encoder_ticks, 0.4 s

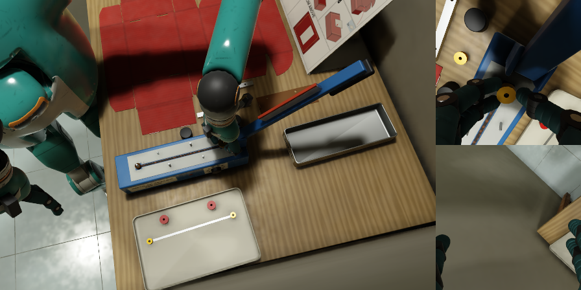R joints 121 41 -83 110 101 -107 -18, 391 -91 285, 20 -43 -88, -27 84 -48, 126, tips 0 -75 146, 12 74 147, -12 74 147. L joints 58 79 -51 116 -96 85 53, 406 317 97, 1 0 -100, 100 6 1, 16, tips 0 17 145, 12 -15 147, -12 -16 147. Torso joints 474. Base. Camera 643 172 829, -30 17 -94, 58 81 -5
3425,2516,1103,3301,3202,833,1847,126,0,-75,146,12,74,147,-12,74,147,2711,2947,1470,3362,958,3017,2649,16,0,17,145,12,-15,147,-12,-16,147,474,0,0,2048

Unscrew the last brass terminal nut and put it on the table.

3425,2515,1103,3302,3202,833,1848,126,0,-75,146,12,74,147,-12,74,147,2718,2948,1462,3363,961,3014,2124,13,0,15,146,12,-11,147,-12,-12,147,474,0,0,2048
